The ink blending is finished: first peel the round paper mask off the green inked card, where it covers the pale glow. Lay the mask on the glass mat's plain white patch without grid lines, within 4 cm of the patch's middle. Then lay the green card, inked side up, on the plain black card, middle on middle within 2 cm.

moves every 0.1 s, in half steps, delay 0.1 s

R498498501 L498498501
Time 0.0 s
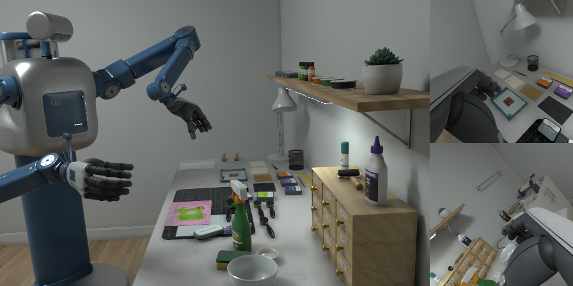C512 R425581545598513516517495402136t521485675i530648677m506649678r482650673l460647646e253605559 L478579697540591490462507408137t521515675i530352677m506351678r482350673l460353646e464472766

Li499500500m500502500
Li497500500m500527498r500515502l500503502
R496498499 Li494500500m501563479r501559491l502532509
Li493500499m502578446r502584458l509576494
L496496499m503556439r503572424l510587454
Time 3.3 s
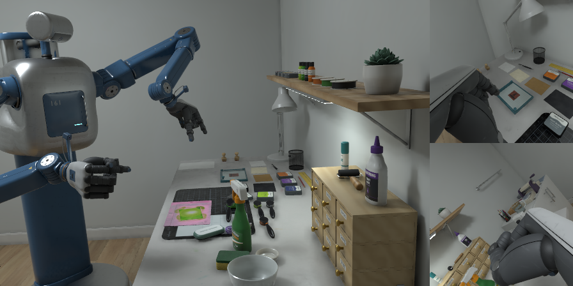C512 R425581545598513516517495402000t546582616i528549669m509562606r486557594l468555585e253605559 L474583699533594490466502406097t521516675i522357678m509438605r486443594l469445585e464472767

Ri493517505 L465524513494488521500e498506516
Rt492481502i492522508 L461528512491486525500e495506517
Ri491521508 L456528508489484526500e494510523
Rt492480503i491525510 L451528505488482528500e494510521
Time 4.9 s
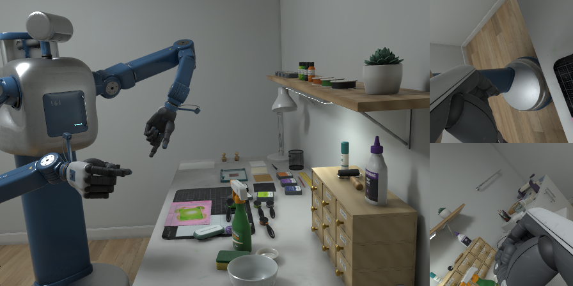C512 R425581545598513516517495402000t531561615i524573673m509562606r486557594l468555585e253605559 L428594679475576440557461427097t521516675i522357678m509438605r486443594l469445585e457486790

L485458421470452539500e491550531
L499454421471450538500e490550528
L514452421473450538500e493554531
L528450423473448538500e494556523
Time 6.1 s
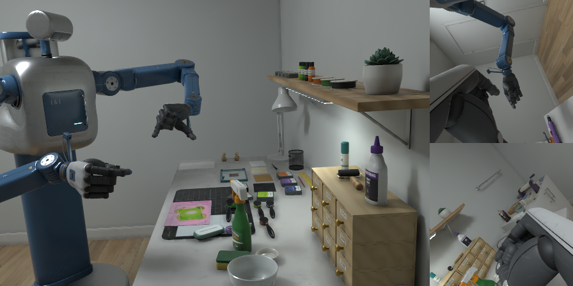C512 R425581545598513516517495402000t530563614i524573673m509562606r486557594l468555585e253604560 L455573638524541412591521535097t521516675i522357678m509438605r486443594l469445585e453511802

L573524485502454538500
L567534492504456537500
L557542495506460537500
L550548499508464538500
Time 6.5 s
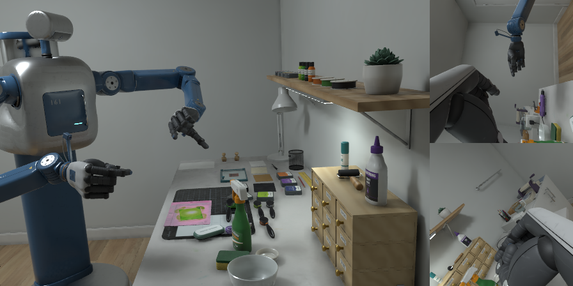C512 R425581545598513516517495402000t530563614i524573673m509562606r486557594l468555585e253605560 L471579636537552423567542561097t521516675i522357678m509438605r486443594l469445585e453521802

L541554501510466538500e504548493
L530556504513470537500
L522562504516470538500
L513562506516474538500
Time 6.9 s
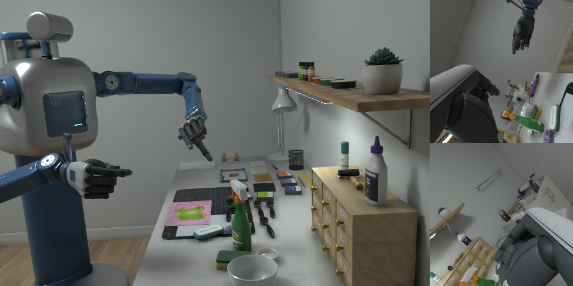C512 R425581545598513516517495402000t530563614i524573673m509562606r486557594l468555585e253605559 L480592637537568437538551577097t521516675i522357678m509438605r486443594l469445585e454529801

L502560507515480535500
L496554507514484533500e506530485
L488552505514486531500
L481552507515488529500
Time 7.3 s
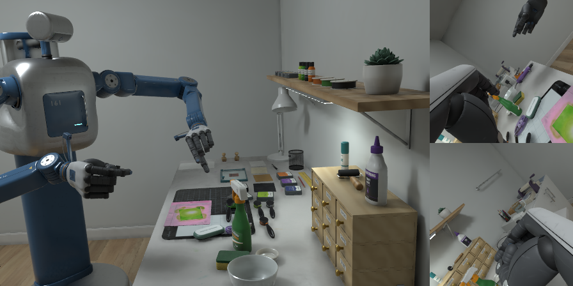C512 R425581545598513516517495402000t530563614i524573673m509562606r486557594l468555585e253605559 L480606639525582449514549586097t521516675i522357678m509438605r486443594l469445585e455535799

L480544505513490527500
L478540506513492527500
L474534503512494524500
L474530503511494522500
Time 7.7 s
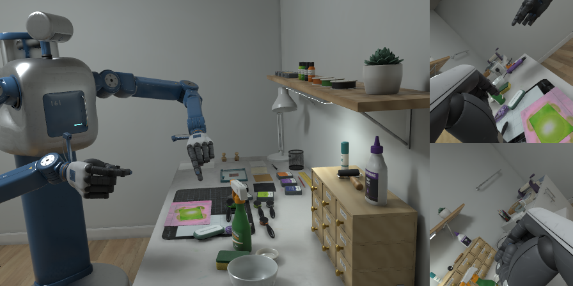C512 R425581545598513516517495402000t530563614i524573673m509562606r486557594l468555585e253605559 L475616641510591459498541591097t521516675i522357678m509438605r486443594l469445585e455540797

L474526503509496519500
L476522504510498517500
L479518502508498515500
L481512501505498512500
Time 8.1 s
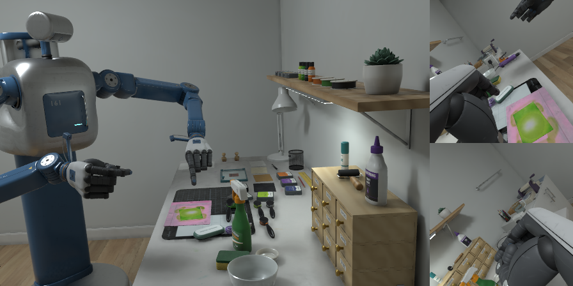C512 R425581545598513516517495402000t530563614i524573673m509562606r486557594l468555585e253605559 L470622642499594465491534593097t521516675i522357678m509438605r486443594l469445585e456543795

L485508502504498509500
L487504501503500505500
L492502500503500503500
hold
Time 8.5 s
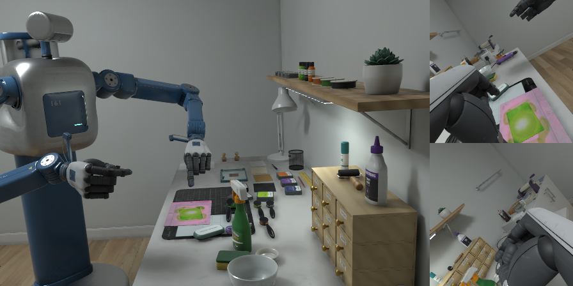C512 R425581545598513516517495402000t530563614i524573673m509562606r486557594l468555585e253605559 L467624642493594468488531594097t521516675i522357678m509438605r486443594l469445585e456545794

hold
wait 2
L496496501
L494494500
hold
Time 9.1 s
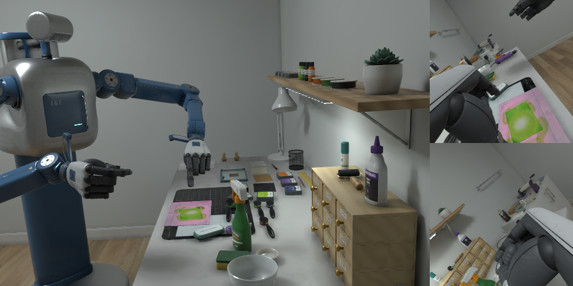C512 R425581545598513516517495402000t530563614i524573673m509562606r486557594l468555585e253605559 L467624642493595469488530594097t521516675i522357678m509438605r486443594l469445585e456545794

hold
hold
R500504506490492499500 L496500499t500497501i499501500
R504510514481484501500 L496502499501500502500t500494501i500504500
R509518519477480502500 L494504498t500491501i500507500
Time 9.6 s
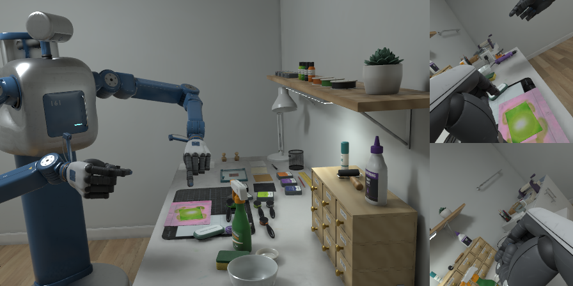C512 R425581545597513518519493402000t530563614i524573673m509562606r486557594l468555585e253605559 L467624642493595468488531594096t521515675i522358678m509438605r486443594l469445585e456545794

R511520526475480501500 L495504496503502503500t500490501i500506499
R514526531475480501500 L493506496t500490500i500505498
R513526535477480502500 L493506496502502501500t500490500i500505499
R515526535477480502500 L493506496502500501500t500489500i500507500
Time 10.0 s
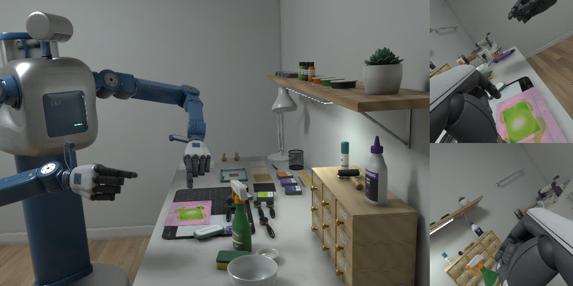C512 R428586551594519528532476408000t530563614i524573673m509562606r486557594l468555585e252603557 L466626642491595470488528595079t522503677i522368678m509438605r486443594l469445585e457547793

R515526535477480500500 L495506496503500503500t500489500i500509500
R515526535477478500500 L495506496t500489500i500511500
R513526535477478502500 L495506496502502501500t500489500i500511500
R513524535475480501500 L495506496502502501500t500490500i500511496
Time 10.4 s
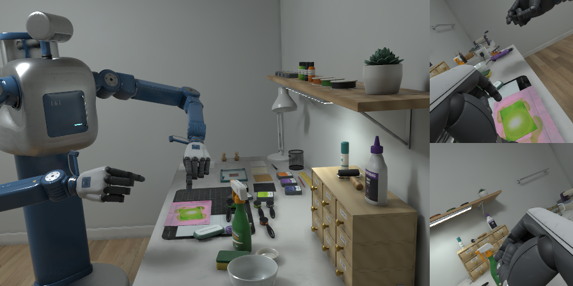C512 R432592559589525538545462419000t530563614i524573673m509562606r486557594l468555585e254602556 L465628641489595472488527596060t522490677i522378678m509438605r486443594l469445585e457549792

R513524535475480501500 L495506496503502503500t500491495i500511489
R515526537477480502500 L495508496t500491489i501510484
R515524535477480502500 L495508496501500502500t500491484i501509483
R515524537477480502500 L495508496502500501500t500496490i502508489
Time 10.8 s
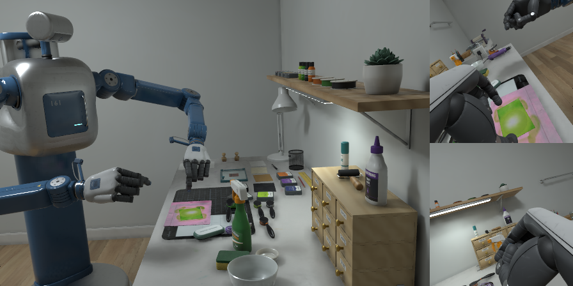C512 R435598567583533545556450434000t530563614i524573673m509562606r486557594l468555585e258600553 L464630640487596474489525596039t522476672i522394667m509438605r486443594l469445585e457551790

R515524535477480502500t500500499 L495506496504500501500t500497492i501509495
R515524535475480501500 L495506496t501495493i501508499
R515524535475480501500 L497508497501502502500t502492493
R515524537476480504500 L496508499501502502500t502490496
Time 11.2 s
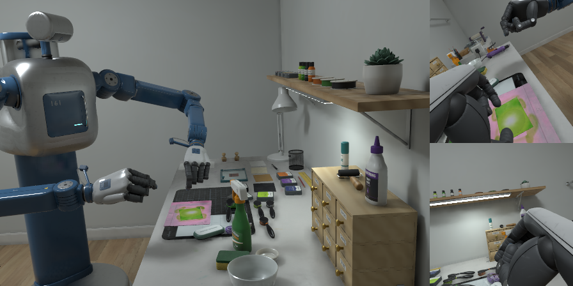C512 R439605575576542549564440452000t530563614i524573673m509562606r486557594l468555585e264597549 L464632640486596476488523597027t522470659i524405657m509438605r486443594l469445585e457553789

R515524537476480504500 L497506497503502503500t500500501i501503499r500500499
R515522537477480502500 L495506496t500495500i502510496m500500497r500499497l501499497
R513524537477480502500e542480483 L495508496502500501500t500498500i500501500m500500501r499500500l501499500
R513524537475480501500e546478484 L496508499502500501500t501496498i500501500m500500501
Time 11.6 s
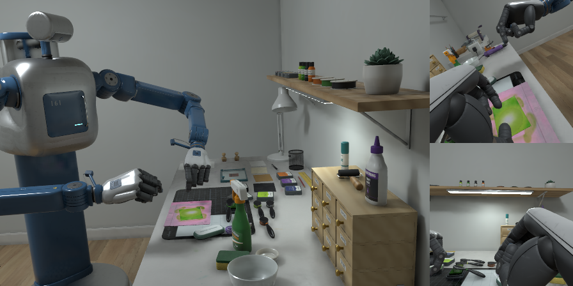C512 R442611583568552551571435473000t530563614i524573673m509562606r486557594l468555585e271592545 L463634639484596478489521597018t523464656i525410656m509438605r486443593l470445584e458555787

R515524535474480503500e549474482 L497506497503500503500t501498499i499495502r500500502
R516524538476480504500e553472482 L497506497
R515526537477480502500e553470482 L497508497504502501500t500499500
R515524535475480501500e554472486 L497508497
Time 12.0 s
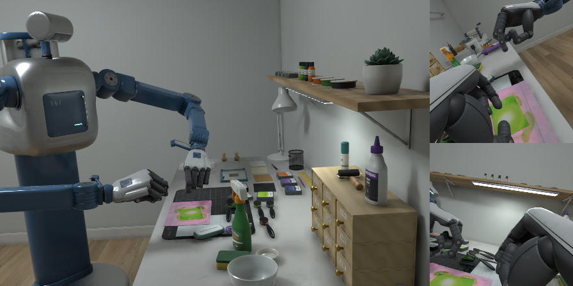C512 R446617590560562551574433495000t530563614i524573673m509562606r486557594l468555585e280588542 L463636638482596479489519598014t524459654i525409656m509438605r486443594l470444585e458557786

R515524535475480501500e555472488 L497506497501502502500
R515526537477480502500e559472489 L497508497501500502500
R515528535477480502500e560472492 L499508498501500502500
R518526534474480503500e561474496 L499508498504500501500
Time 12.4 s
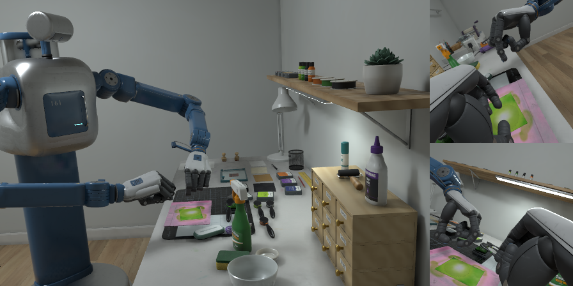C512 R449624598552571547573434517000t530563614i524573673m509562606r486557594l468555585e290583539 L463638638480596481490517598014t524459654i525408656m509438605r486443594l470444585e458559784

R518528532474480503500e563472499 L499508498504502501500
R516528532477480502500e563472499 L497506497
R515526527477480502500e562472501 L497506497501500502500
R515522521475482501500e560472502 L496506499501500502500
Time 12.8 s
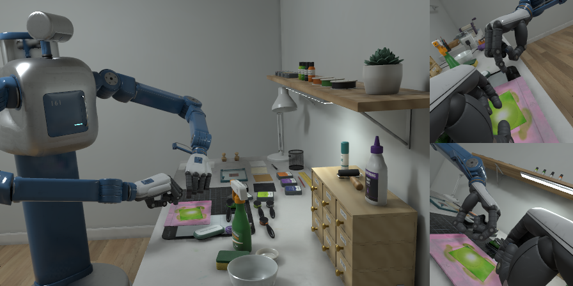C512 R453631605545579541570440539000t530563614i524573673m509562606r486557594l468555585e302577538 L463640638479596483491515598014t524459654i525408656m509438605r486443594l470444585e458561783

R516518517477482502500 L497506497503502503500
R511518511485488502500 L499506498
R508516508 L499504498502500501500
R505514504 L498504499502500501500
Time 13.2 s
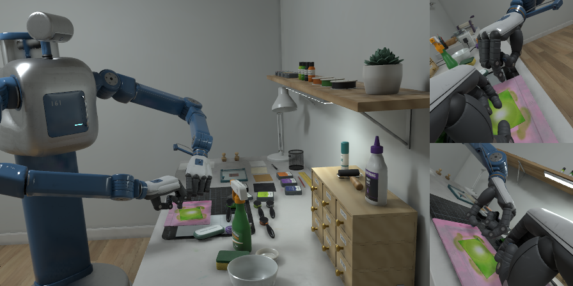C512 R456636608539586534565448555000t530563614i524573673m509562606r486557594l468555585e312573539 L463642637477596485491513599014t524459654i525408656m509438605r486443594l470444585e459563781

R503508503 L496502499504500501500
R501502502 L498502499503502503500
L498500499
R498498499
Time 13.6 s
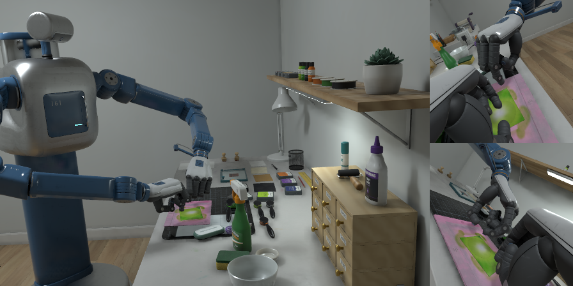C512 R457639609539586534565448556000t530563614i524573673m509562606r486557594l468555585e314574540 L463643637476596487491511599014t524459654i525408656m509438605r486443594l470444585e459564780

hold
hold
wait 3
R496496501
R494494500
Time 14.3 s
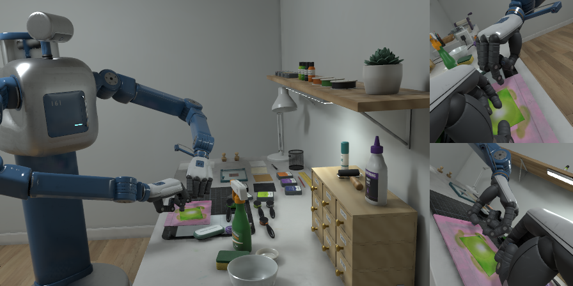C512 R457639609539586533565448555000t530563614i524573673m509562606r486557594l468555585e314574540 L463644637475596487492511599014t524459654i525408656m509438605r486443594l470444585e459564780

hold
hold
hold
R505506504 L497504495
R510512507 L496510493
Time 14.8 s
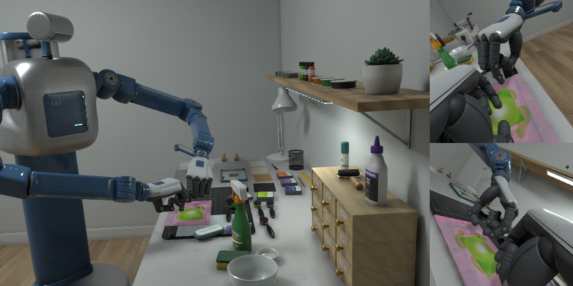C512 R457638609539586533565448555000t530563614i524573673m509562606r486557594l468555585e313574540 L463644637475596487492511599014t524459654i525408656m509438605r486443594l470444585e459564780

R512518508 L494512492502500501500
R512518508 L496512493
R509520507 L496512493
R505520504 L495512495
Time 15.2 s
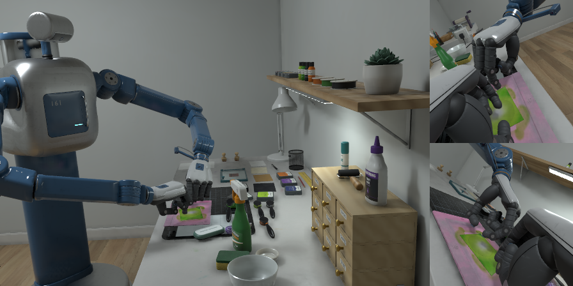C512 R460643610539586534565448555000t530563614i524573673m509562606r486557594l468555585e316577543 L462647635474596488492510599014t524459654i525408656m509438605r486443594l470444585e459566778

R503518503 L497510497
R501514502 L497510497
R499508502
hold
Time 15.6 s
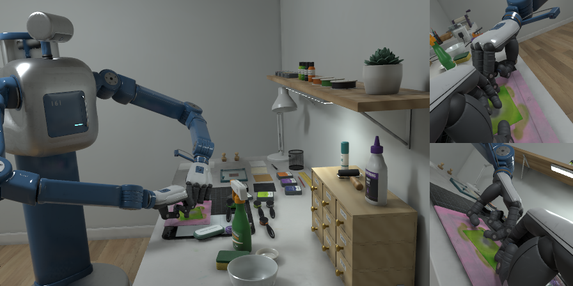C512 R461646611539586534565448555000t530563614i524573673m509562606r486557594l468555585e317580546 L462650634475596488492510599014t524459654i525408656m509438605r486443594l470444585e458568776

R496500499
Ri495498499
Ri496498498
Ri496495497
R498502499i497492496
Ri497488495
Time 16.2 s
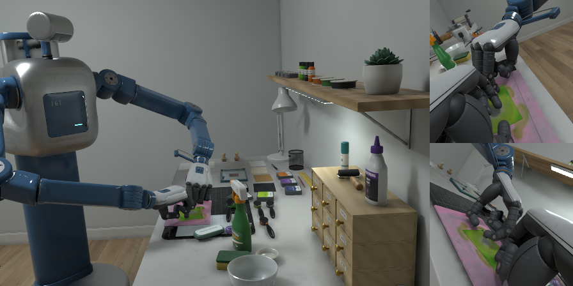C512 R461647611539586534565448555000t530563614i524572673m509562606r486557594l468555585e317580546 L462650634475596488492510599014t524459654i525408656m509438605r486443594l470444585e458569776

R496504499i499486494
hold
hold
Ri499491495
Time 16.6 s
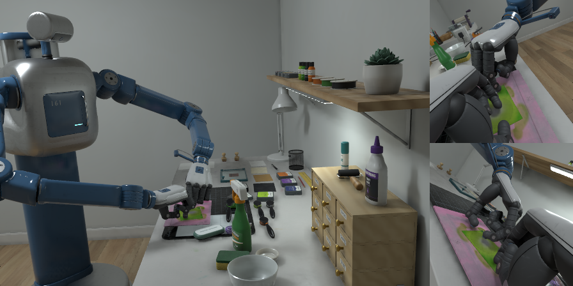C512 R462646611540585534565448555000t530563614i526565670m509562606r486557594l468555585e317581546 L462649635475596488492510599014t524459654i525408656m509438605r486443594l470444585e458569776

hold
Ri496497498
Ri497496498
Ri499494497
R496506499i498494497 L498500501
R496504499i499493497 L498502501
Ri498494497 L498502499
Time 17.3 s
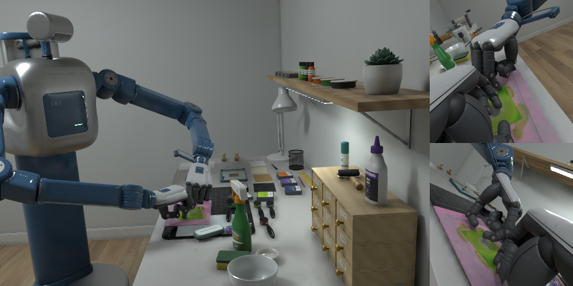C512 R461646611539585534565448555000t530563614i526563669m509562606r486557594l468555585e317580546 L462650635475596488492510599014t524459654i525408656m509438605r486443594l470444585e458569776

Ri497496498 L498502499
Ri499494497 L498502499
Ri495498499 L498502499
R496502499i498495497 L498502499
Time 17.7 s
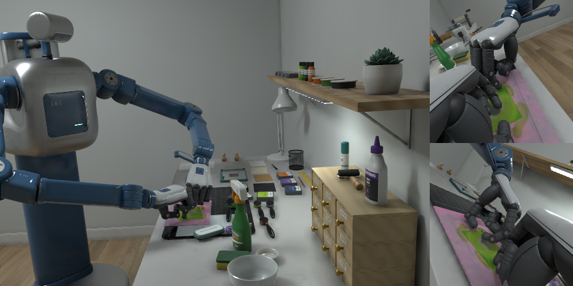C512 R461646611539585534565448555000t530563614i526562669m509562606r486557594l468555585e317580546 L462651635475596488492510599014t524459654i525408656m509438605r486443594l470444585e458569776

Ri499494497 L498504501
R496504499i498495497
L498502499
L498502499
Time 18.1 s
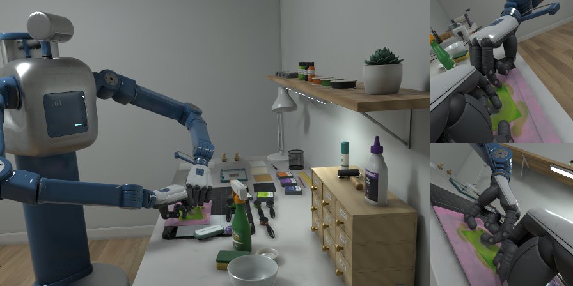C512 R461646611539586534565448555000t530563614i526561668m509562606r486557594l468555585e317580546 L462652635475596488492510599014t524459654i525408656m509438605r486443594l470444585e458570776

L498498499
R496502499i497498498
Ri499495498 Lt500500501
hold
Ri495499500
Ri495500499
R496504499 Lt500501500i500499500
L496496499500498500500t499505500i499496500
Ri498495498 L496494499t499509500i499493500
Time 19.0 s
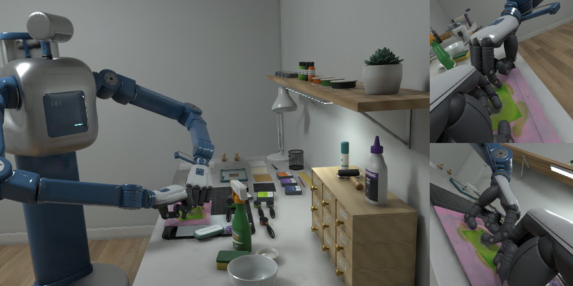C512 R461646611539586534565448555000t530563614i526562669m509562606r486557594l468555585e317580546 L462652635475596488492510599014t524459655i525408657m509438605r486443594l470444585e458570776

Ri499494497 L495492496501502496500
Ri498496498 L494492492503504490500t500503500
Ri495500499 L491494487502504486500
L490496485502504484500
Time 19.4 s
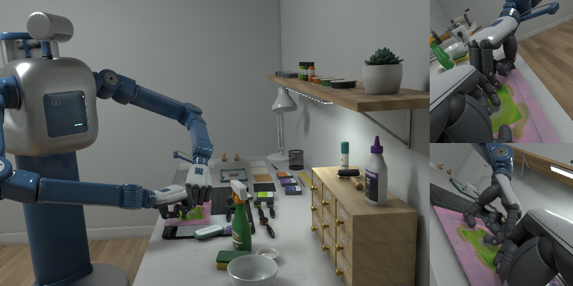C512 R461646611539586534565448555000t530563614i526561668m509562606r486557594l468555585e317580546 L462651634477597489493509599026t523467655i524401657m509438605r486443594l470444585e458570775

Ri495501500 L489496487501504488500
hold
R500502506498498501500 L491498495i500497500
hold
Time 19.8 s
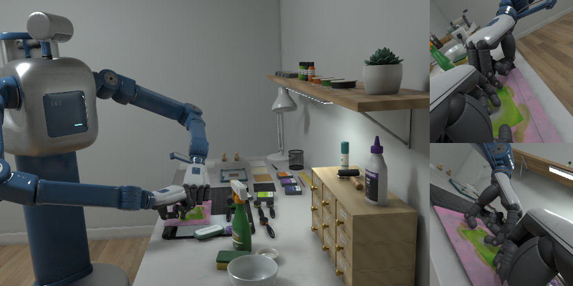C512 R461646610540585534565447555000t530563614i527560668m509562606r486557594l468555585e316581546 L462651632484598490493509599024t524466655i524403656m509438605r486443594l470444585e458570775

R502504509
Li500497500
R500504506
Li500496500
hold
L491498493
hold
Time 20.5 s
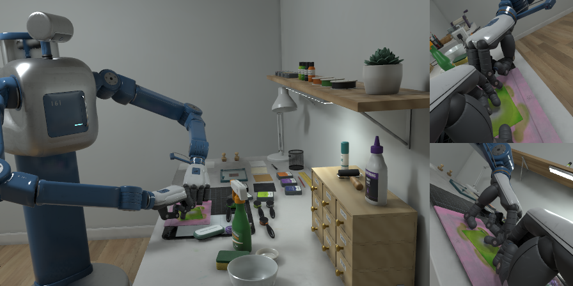C512 R461646610540585535564447555000t530563614i527560668m509562606r486557594l468555585e316582546 L462651633484598489493510599025t524466655i524402656m509438605r486443594l470444585e458570775

L498498499500500500500
Li500496501
Ri495501500
hold
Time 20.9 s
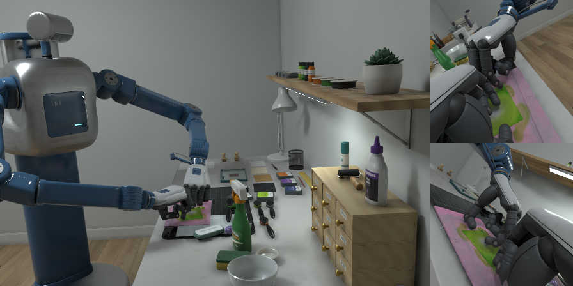C512 R461646610540585535565447555000t530563614i527560668m509562606r486557594l468555585e317581546 L462651633483598488492510599026t524466655i523400656m509438605r486443594l470444585e458570775

Li500499500
hold
hold
L496492499502494492500
L498490499506486485500i500499500
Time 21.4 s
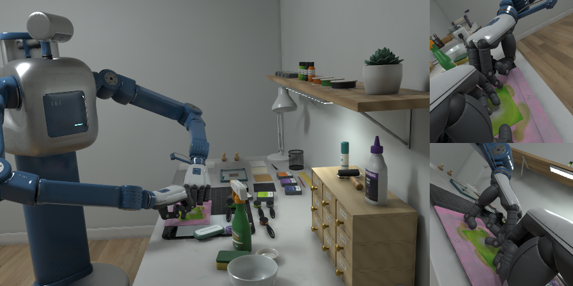C512 R461646610540585534565448555000t530563614i527560668m509562606r486557594l468555585e317581546 L463651633484598489492510599026t524466655i523400657m509438605r486443594l470444585e458570775

L502490499508482479500i500500499
L504494499507478475500
L508494500508474473500i500501500
Ri498496498 L508494500507474475500
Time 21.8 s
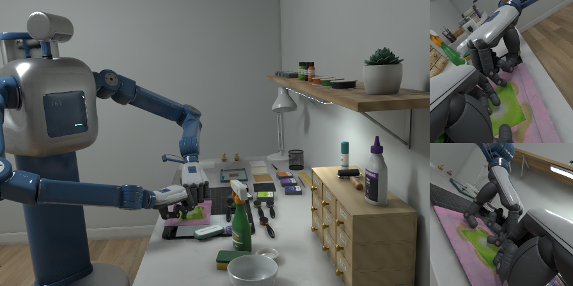C512 R461646610539585534565448555000t530563614i526562668m509562606r486557594l468555585e317580546 L464651633499600492480508598025t524466655i524401656m509438605r486443594l470444585e457572776

R497504503i499494498m500499499 L511494499507476475500
Ri498496498 L506498500506478479500
Ri495500500 L504498501504486485500
L500498500
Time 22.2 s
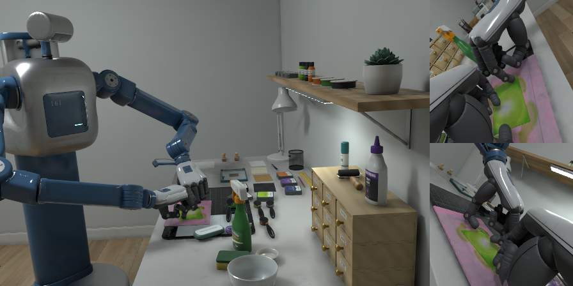C512 R462646611539586534565448556000t530563614i527560668m509561605r486557594l468555585e318580546 L467650633515599497465509593025t524466655i524401656m509438605r486443594l470444585e452580775

hold
Rm500501500
hold
R496502501i498496498
L498500499
R498504501i497497498 L498502499
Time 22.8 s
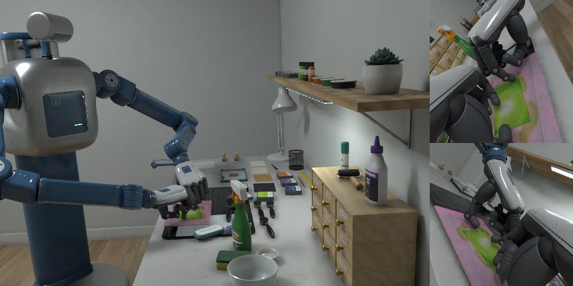C512 R461646610539586534565448556000t530563614i526561669m509562605r486557594l468555585e318580546 L467650633517598498465508593025t524466655i524401656m509438605r486443594l470444585e452581774

L498502501
L496502501
hold
L498502499
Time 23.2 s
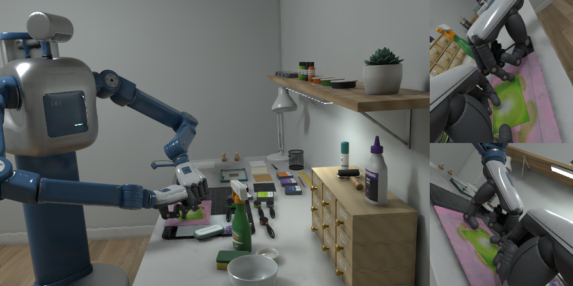C512 R461646610539586534565448556000t530563614i526561668m509562605r486557594l468555585e318580546 L467651633517599498465508593025t524466655i524401656m509438605r486443594l470444585e452582774

hold
L498502499
L498498499
hold
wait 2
